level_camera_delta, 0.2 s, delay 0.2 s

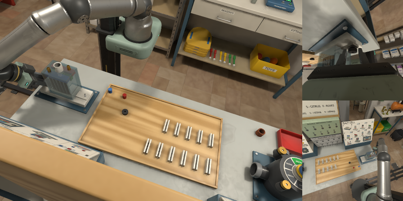R -374 702 570, 54 73 42, -62 1 78, 36. Base. Camera 757, 10 81 58, 99 -13 0

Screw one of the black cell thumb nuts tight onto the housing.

R500500500501455500500 B500500500
